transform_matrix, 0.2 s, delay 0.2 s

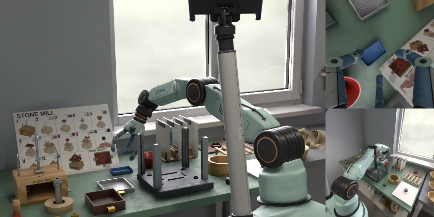R 671 204 89, 8 48 -88, 91 32 26, 81, tips 0 -49 146, 42 24 146, -42 24 146. Base. Camera -1037 1006 665, 85 -49 -20, -51 -86 -2
matrix: -0.405 0.911 0.079 0.671 0.818 0.323 0.477 0.204 0.409 0.258 -0.876 0.089; gripper: 0.081; thumb: 0.000 -0.049 0.146; index: 0.042 0.024 0.146; middle: -0.042 0.024 0.146
base: 0.000 0.000 0.000

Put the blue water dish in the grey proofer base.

matrix: -0.395 0.916 0.072 0.673 0.817 0.314 0.484 0.213 0.421 0.250 -0.872 0.070; thumb: 0.000 -0.048 0.146
